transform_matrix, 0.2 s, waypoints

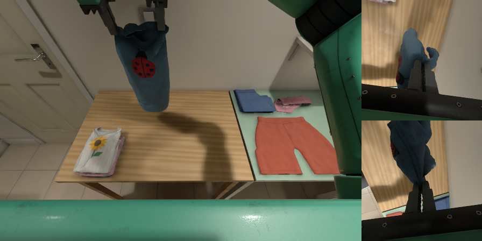R 609 52 521, 23 4 -97, 97 -1 23, 4. L 612 196 507, 24 -3 -97, 97 -3 24, 4. Base. Head 0 53. Camera 134 -3 693, 60 0 -80, 0 -100 0
right matrix: -0.001 0.972 0.233 0.609 0.999 -0.008 0.039 0.052 0.040 0.233 -0.972 0.521; gripper: 0.004
left matrix: 0.037 0.971 0.237 0.612 0.999 -0.030 -0.031 0.196 -0.023 0.238 -0.971 0.507; gripper: 0.004
base: 0.000 0.000 0.000
head: -0.002 0.921

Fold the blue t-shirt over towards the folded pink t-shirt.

right matrix: -0.002 0.972 0.234 0.607 0.999 -0.007 0.038 0.053 0.039 0.234 -0.971 0.522; gripper: 0.000
left matrix: 0.036 0.970 0.239 0.611 0.999 -0.028 -0.035 0.197 -0.027 0.240 -0.970 0.508; gripper: 0.002
base: 0.006 -0.012 -0.001
head: -0.003 0.921
